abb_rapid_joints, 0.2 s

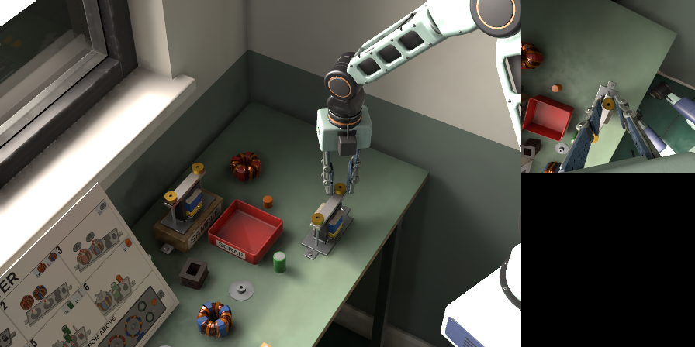R joints 13 32 26 112 -20 41 -124, 477 61 868, 0 1 -100, -52 -85 -1, 31. Torso joints 328. Camera -369 867 2120, 56 -40 -72, -61 -80 -3
MoveAbsJ [13.5,31.8,25.7,112.0,-20.0,40.5,-124.3], vmax, fine, tool0;
g_MoveTo 30.6;
Set_torso [327.9];

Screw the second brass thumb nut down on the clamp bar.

MoveAbsJ [17.0,32.4,30.0,112.5,-23.5,40.7,-138.3], vmax, fine, tool0;
g_MoveTo 12.6;
